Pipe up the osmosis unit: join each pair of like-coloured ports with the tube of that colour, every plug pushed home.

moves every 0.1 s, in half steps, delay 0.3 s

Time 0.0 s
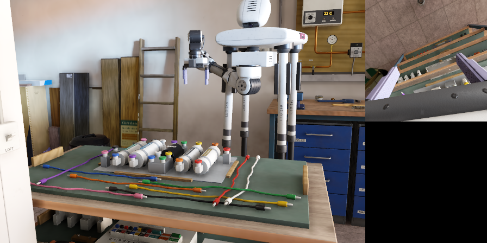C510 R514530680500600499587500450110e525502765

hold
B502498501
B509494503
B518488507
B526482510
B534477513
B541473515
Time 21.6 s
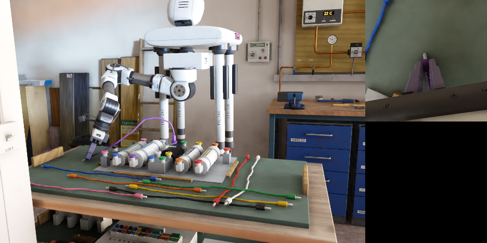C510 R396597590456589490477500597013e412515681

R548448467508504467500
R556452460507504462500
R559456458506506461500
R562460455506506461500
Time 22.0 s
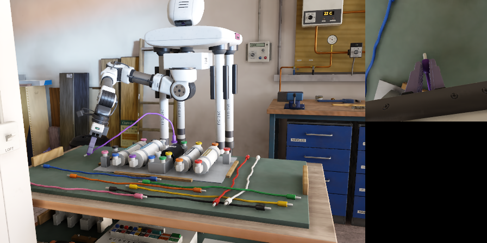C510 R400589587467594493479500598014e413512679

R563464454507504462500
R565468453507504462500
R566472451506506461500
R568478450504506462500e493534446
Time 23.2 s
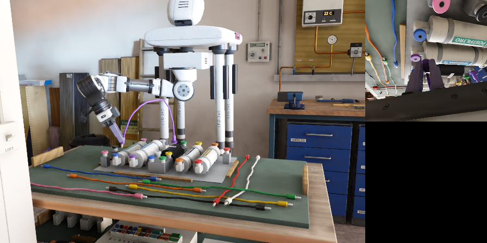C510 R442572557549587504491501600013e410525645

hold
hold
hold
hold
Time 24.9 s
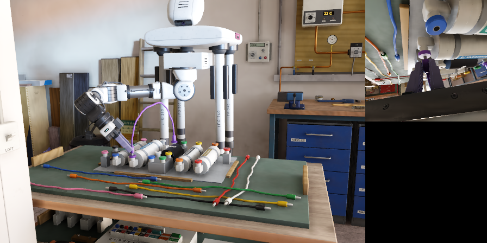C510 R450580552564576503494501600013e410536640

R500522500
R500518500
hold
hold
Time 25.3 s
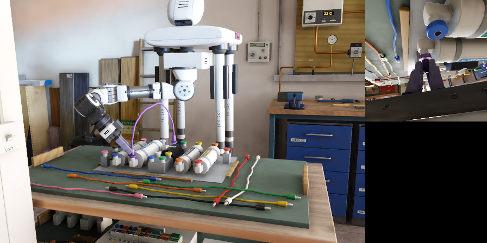C510 R450582552565576503494501600013e410537640

R500508500
R500502500
R500500500
R500500500500500503500
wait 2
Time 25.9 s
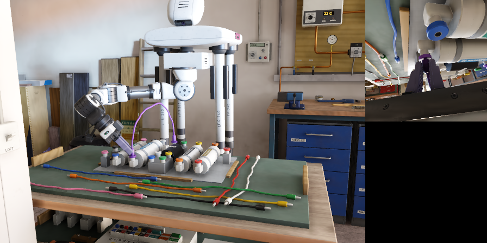C510 R450582552565576503494501600013e410537640

R499498498
hold
R500496500
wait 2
R500500500
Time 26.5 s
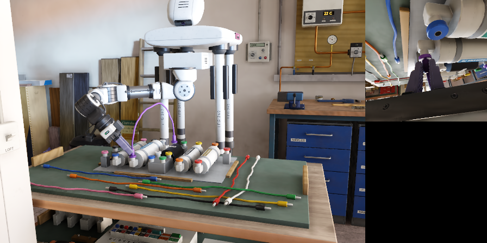C510 R450582552564577504494500600013e410536640

hold
hold
hold
R500500500500500500513
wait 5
R496494498500500503500
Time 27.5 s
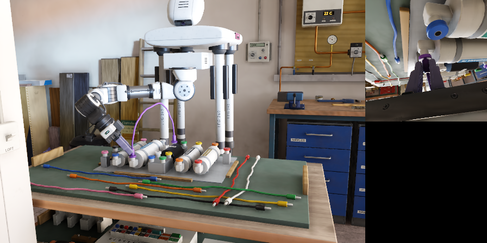C510 R450582552564577503494501600020e410536640

R484480493499502514500
R476470487498506525500
R483472480499508533500
R496480477499506535500
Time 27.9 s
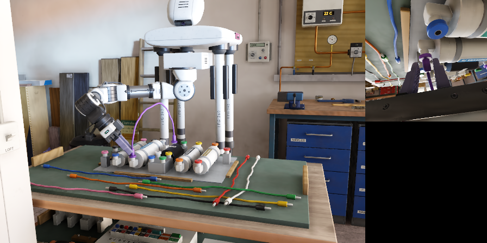C510 R449581551562578503494501600026e410536640

R506488474500506537500
R511492472501508538500
R516496473501508538500
R518500474503508537500
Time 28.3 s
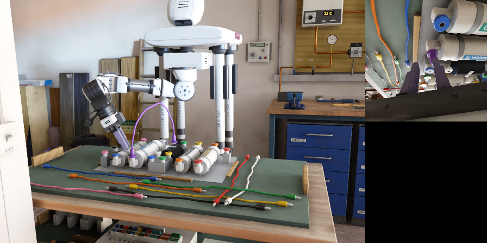C510 R446576547542591500499501600026e412524638

R520504475503510537500
R526508475503510537500
R530510477501508538500e536476443
R530512477501508538500e531496444
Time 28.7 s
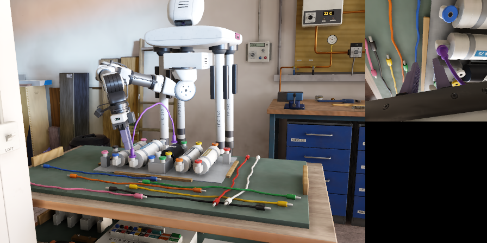C510 R450575541515599499505500600026e417512630

R530514477500508537500e533506440
R532514476500508537500e538510436
R535512476498508538500e548502433
R536512474498508538500
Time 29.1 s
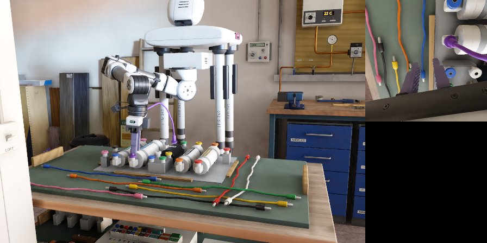C510 R456577536487599501512501599026e424506618

R538512473497508537500
R539514472497506537500
R541516471496506538500
R541518468496508538500
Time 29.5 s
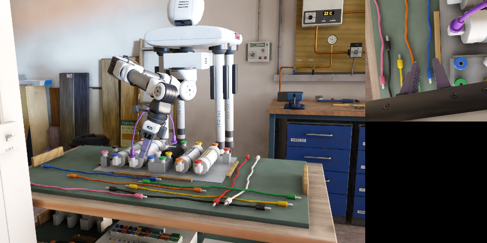C510 R464580530460592501517506598026e434506604

R539520469497508537500e592516435
R536522472499506533500e590518445
R529520475499506527500e575530455
R520518483498506520500e549530471
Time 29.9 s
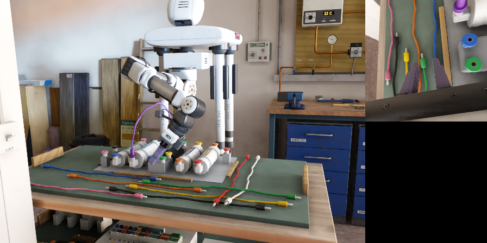C510 R473584524437577502520514597026e451507589

Re525512486
R500502497500500503500
hold
R500500500
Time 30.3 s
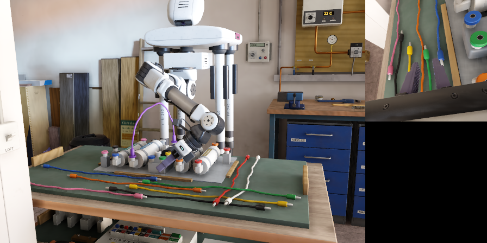C510 R478588519424565505521518596026e467513579

R487508500501500504500
R454526502503504516500
R437542504505506522500
R450542503506504519500
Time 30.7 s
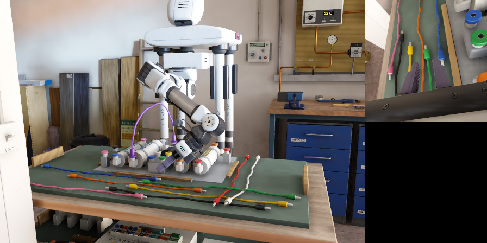C510 R478588519423564505521518596026e468513579

R473530502503502513500
R488518502
R496510501
R497504500
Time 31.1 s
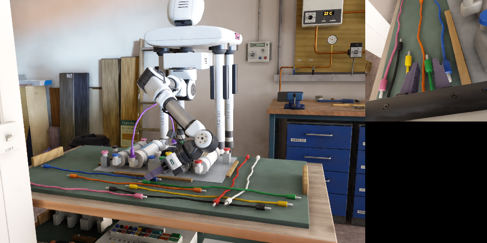C510 R467596520416553509522518596026e469519577

hold
R500500500500500500474
hold
R500500500
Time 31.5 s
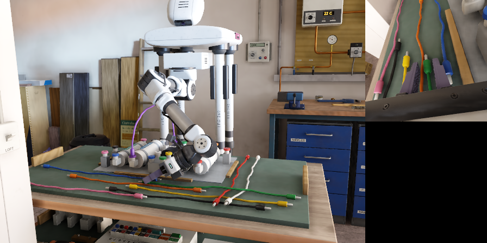C510 R466597520415552510522518596026e469521577

hold
hold
hold
R505484503501494492500
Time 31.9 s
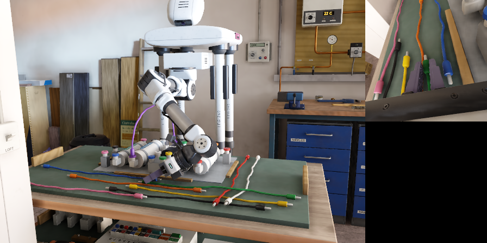C510 R466597520415552510522518596013e469521577

R509468508501486483500
R512460514503482476500
R514464520505480472500
R517470523507480468500
R516474525508480467500
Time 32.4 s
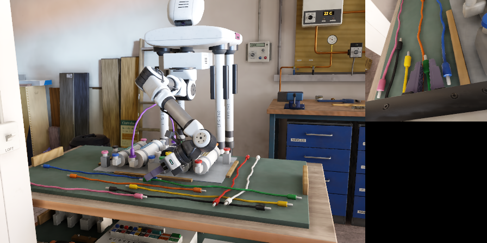C510 R467594521418557505518517597013e466516579

R515478524510480468500
R517480523510478468500e441492542
R515482521511478467500e436514542
R511484519512480468500e443514541
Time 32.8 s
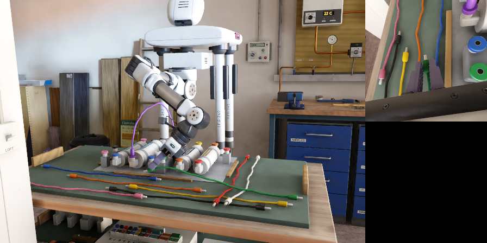C510 R470587525432573497506509599013e454506588

R509486516511480470500
R509486513510478468500
R508488512510478468500
R505490512510478468500
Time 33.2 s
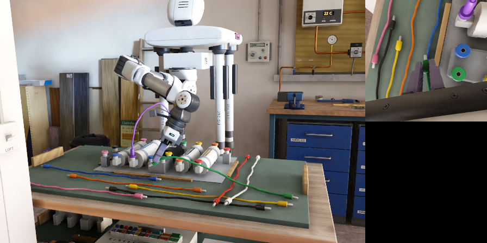C510 R473583530452588494491502600013e442506597

R503490513510478468500
R505490515511478470500
R505490515512478471500
R505490515514478470500
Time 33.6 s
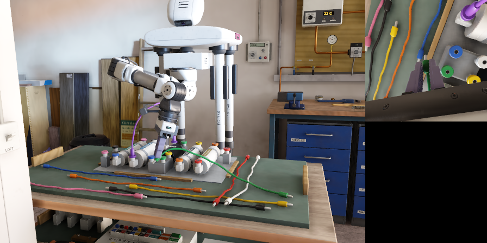C510 R475580533474597495474499597013e433508605

R505490515514478470500
R505488515515478471500e488522508
R505488512515478471500e493518504
R505488512516476473500
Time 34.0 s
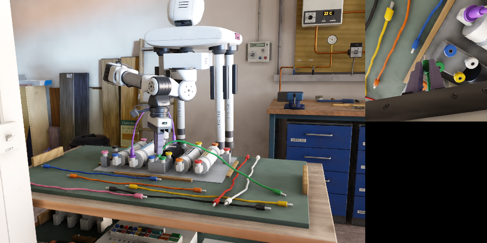C510 R476578536497600501458498591013e427513610

R503490513516476473500
R505490512519478473500
R505492512519478473500
R505496512519478476500
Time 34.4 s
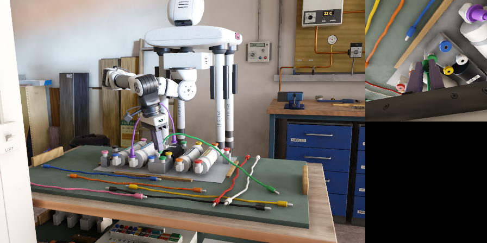C510 R477576539517598513443499582013e425518611

R505502509517482483500
R505506509514486488500
R504506507509492492500
hold
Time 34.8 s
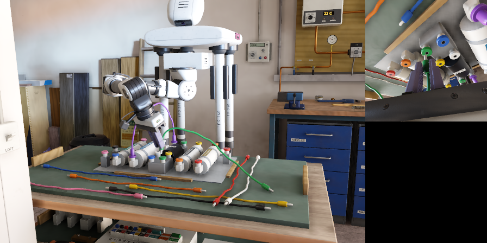C510 R478574541532590530430501571013e426525608

hold
hold
hold
hold
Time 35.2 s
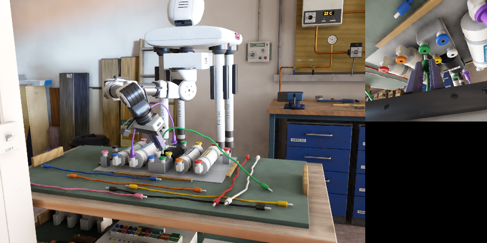C510 R478575543535585539425500566013e427528605

hold
hold
hold
hold
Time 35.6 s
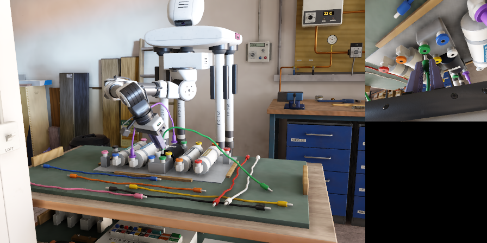C510 R478575543535585539425500566013e427528605

hold
R500506500
R499514498
R499516498
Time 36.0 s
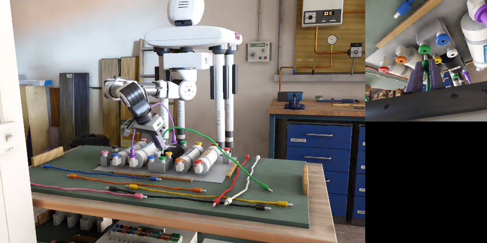C510 R478575543535585539425500566013e427528605

R500514500
R500514500
R498514501
hold
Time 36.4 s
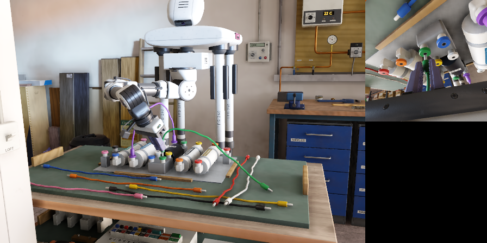C510 R478577542535585539425500566013e427529605

R500504500
hold
hold
R500510500
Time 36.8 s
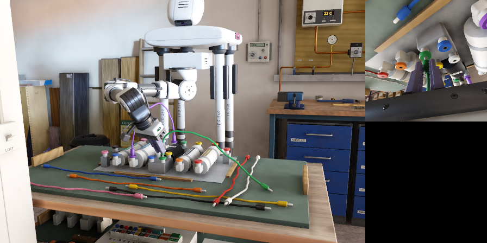C510 R478579543535585539425500566013e427530605

R500520500
R500522500
R500522500
R500518500
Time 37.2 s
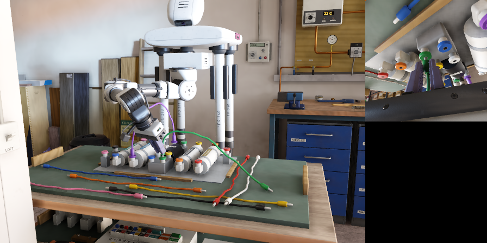C510 R478580543535585539425500566013e427530605

hold
hold
hold
R500506500
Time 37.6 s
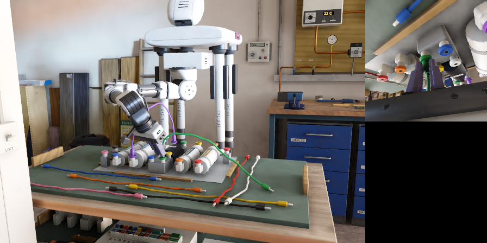C510 R478582543536585539425501566013e427531605

R500498500
R500496500
hold
hold
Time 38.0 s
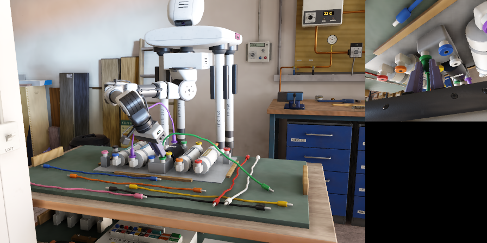C510 R478582543535585539425501566013e427531605

R500496500500500500513
hold
hold
hold
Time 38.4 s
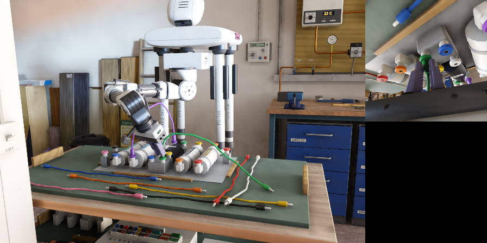C510 R478582543535586539425500567013e427531605

hold
hold
R499494490498494501500
R498478470495484504500
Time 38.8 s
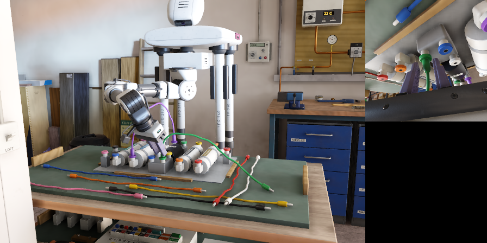C510 R478581543535586538425500567026e427531605

R502470453493474504500e545462451
R513472444493466504500e561452442
R523476438493462504500e576456435
R533480437494462502500e583470437
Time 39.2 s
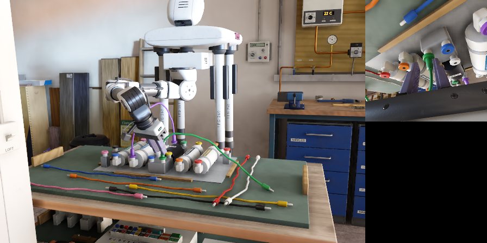C510 R478578538530587539420501560026e430529603

R537486439491462502500e584476441
R542490441490462501500e585478451
R546490443488462502500e584486457
R553492445487462500500e583494461
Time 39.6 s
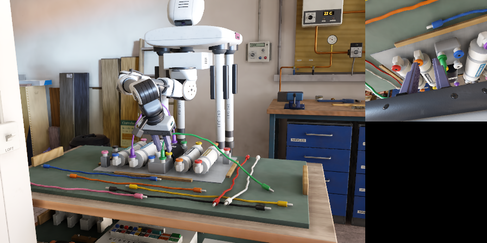C510 R484573525518589542407501536026e445520589

R557494449486464499500e573500469
R562496455482466497500
R566500460480466496500
R570504464479466494500
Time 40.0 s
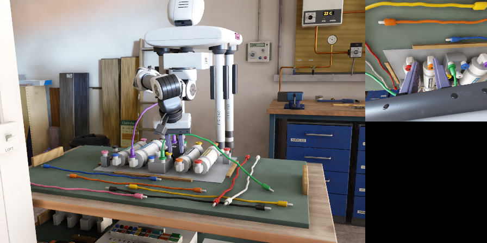C510 R494571513506593537400503508026e463518580

R568508471478468493500
R564508477478468493500
R561508479479468491500
R559512483478468490500
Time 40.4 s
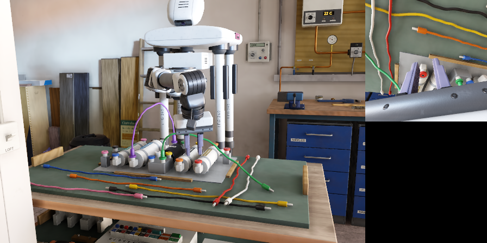C510 R508571505501597525402506482026e475517576

R558514490478470490500
R554514496478470490500
R555514500478470487500
R554514504478470487500
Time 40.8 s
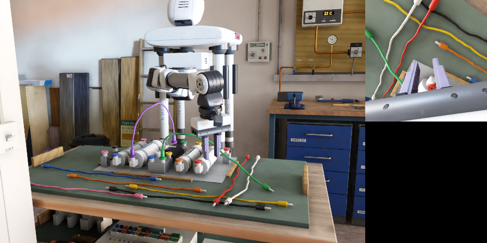C510 R522573501504600509409507458026e476517575

R553514507478470487500
R555514509477470485500
R553514510477470485500
R553516513479472484500
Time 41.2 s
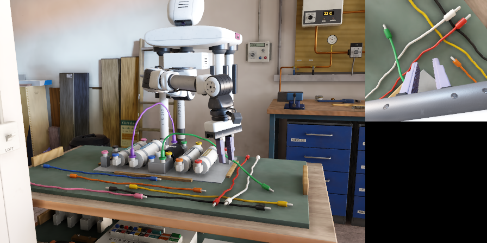C510 R533576501511599495422506438026e472518576

R550516512481472484500
R547516509483472483500
R539518506486474483500
R530518501490476485500
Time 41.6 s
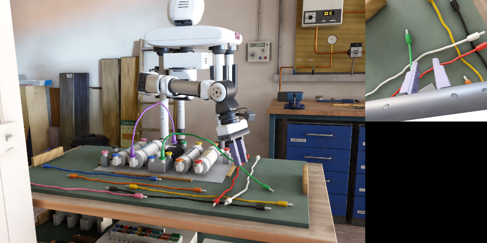C510 R545580504525595483438502422026e467521578

R520512499494484490500
R507506499
R500502500500498500500
hold
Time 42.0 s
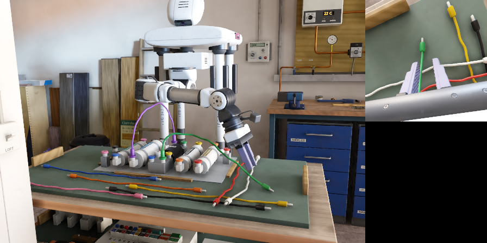C510 R553583505538590480453500411026e463528578

R500500500
R509510498500504500500
R523526491500512500500
R535540486500518500500
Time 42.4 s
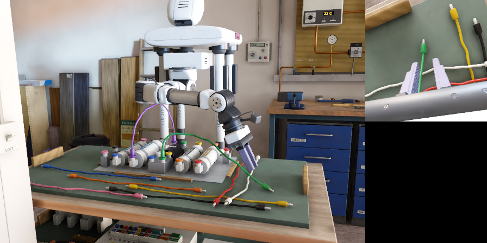C510 R553584504539590480455500411026e463529578

R538544486499520498500
R532542488499518498500
R519538492500514500500
R512530495500510500500
